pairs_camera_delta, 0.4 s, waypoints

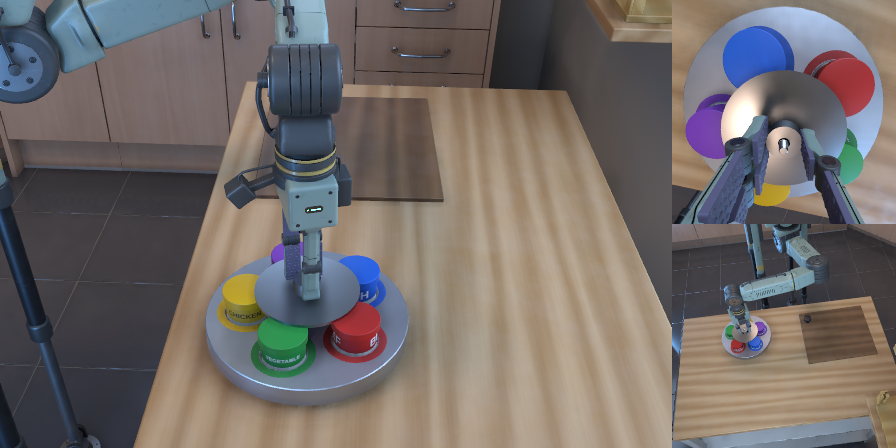R -34 58 886, -1 81 59, 23 58 -78, 29. Camera 659, 1 -81 -59

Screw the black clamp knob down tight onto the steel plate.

position x=+0 y=+1 z=+1 rotation rx=+0.0 ry=+0.0 rz=-0.1 grip=+11
